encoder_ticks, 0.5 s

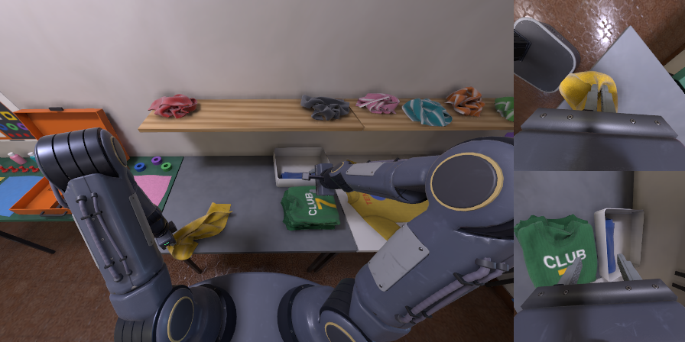R joints -36 19 -46 121 35 10 -135, 490 -228 220, 57 11 -81, 82 1 57, 66. L joints -1 36 -41 126 23 15 74, 310 354 42, 0 0 -100, 79 61 0, 7. Torso joints 519. Base. Head 0 48. Camera 52 0 771, 67 0 -74, 0 -100 0
1633,2268,1523,3429,2444,2167,513,66,2035,2462,1586,3484,2313,2214,2894,7,519,0,0,2048,2049,2594

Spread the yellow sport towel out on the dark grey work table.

1633,2268,1523,3429,2444,2167,512,66,1958,2478,1589,3524,2344,2185,2943,4,519,-1,38,2048,2051,2593
